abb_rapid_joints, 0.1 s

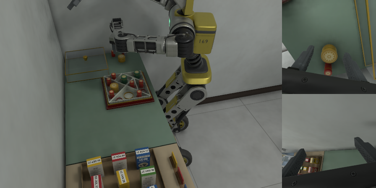R joints 112 4 -74 60 94 -56 41, 570 139 1270, 51 70 -50, 52 -71 -47, 110. L joints 84 -8 -96 70 87 -82 -27, 413 -119 850, -2 -2 -100, 97 -26 -1, 66. Torso joints 374. Base. Camera 175 1198 1720, 6 -73 -68, -100 -7 0
T_ROB_R: MoveAbsJ [112.2,4.0,-73.8,59.6,93.7,-56.2,40.8], vmax, fine, tool0;
T_ROB_R: g_MoveTo 110.0;
T_ROB_L: MoveAbsJ [83.9,-7.9,-96.0,70.0,87.1,-82.2,-26.6], vmax, fine, tool0;
T_ROB_L: g_MoveTo 66.4;
Set_torso [374.0];
Set_base [0.0,0.0,0.0];

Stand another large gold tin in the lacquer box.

T_ROB_R: MoveAbsJ [112.2,3.9,-73.8,59.5,93.7,-56.1,40.7], vmax, fine, tool0;
T_ROB_L: MoveAbsJ [82.2,-15.4,-96.5,60.3,86.1,-82.2,-28.7], vmax, fine, tool0;
Set_base [0.1,0.1,0.0];
